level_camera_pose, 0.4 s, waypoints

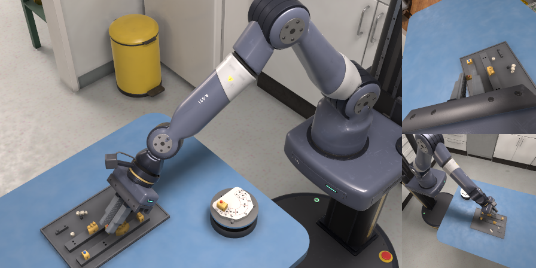R -198 977 682, -56 69 -45, -62 2 79, 15. Base. Camera 1061, 0 72 70, 100 0 0
R450744421444569455438502579015 B500500500

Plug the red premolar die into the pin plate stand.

R477735426426563475479513597010
